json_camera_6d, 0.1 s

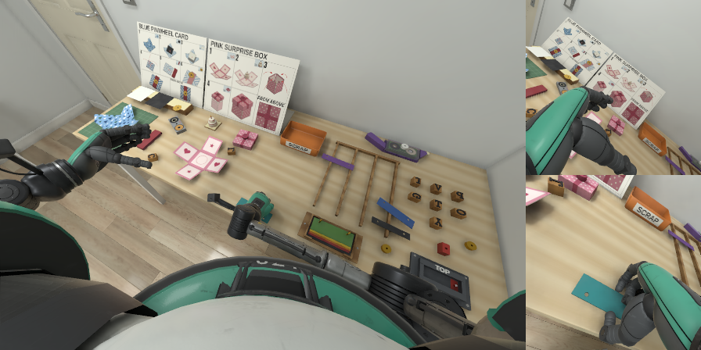R -32 126 663, -12 50 86, 52 -71 48, 20, tips 17 23 106, 17 71 107, 6 43 73, -10 40 65, -21 39 58. L -279 -70 445, 88 -9 46, 33 81 -49, 96, tips 15 12 123, 21 -106 124, 4 -106 125, -13 -107 122, -28 -104 102. Base. Camera 618, 0 -55 -84
{"right": {"position": [-0.032, 0.126, 0.663], "rotation": [-0.845, -0.505, 0.175, 0.522, -0.705, 0.480], "gripper": 0.020, "thumb": [0.017, 0.023, 0.106], "index": [0.017, 0.071, 0.107], "middle": [0.006, 0.043, 0.073], "ring": [-0.010, 0.040, 0.065], "little": [-0.021, 0.039, 0.058]}, "left": {"position": [-0.279, -0.070, 0.445], "rotation": [0.325, -0.585, -0.743, 0.334, 0.806, -0.489], "gripper": 0.096, "thumb": [0.015, 0.012, 0.123], "index": [0.021, -0.106, 0.124], "middle": [0.004, -0.106, 0.125], "ring": [-0.013, -0.107, 0.122], "little": [-0.028, -0.104, 0.102]}, "base": [0.000, 0.000, 0.000]}

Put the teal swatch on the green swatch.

{"right": {"position": [-0.032, 0.126, 0.664], "rotation": [-0.845, -0.504, 0.177, 0.521, -0.705, 0.481], "gripper": 0.005, "thumb": [0.017, 0.031, 0.104], "index": [0.018, 0.064, 0.104], "middle": [0.006, 0.043, 0.070], "ring": [-0.010, 0.040, 0.062], "little": [-0.021, 0.039, 0.056]}, "left": {"position": [-0.279, -0.070, 0.446], "rotation": [0.325, -0.586, -0.743, 0.334, 0.806, -0.489], "gripper": 0.096, "thumb": [0.015, 0.012, 0.123], "index": [0.021, -0.106, 0.124], "middle": [0.004, -0.106, 0.125], "ring": [-0.013, -0.107, 0.122], "little": [-0.028, -0.104, 0.102]}, "base": [0.000, 0.000, 0.000]}
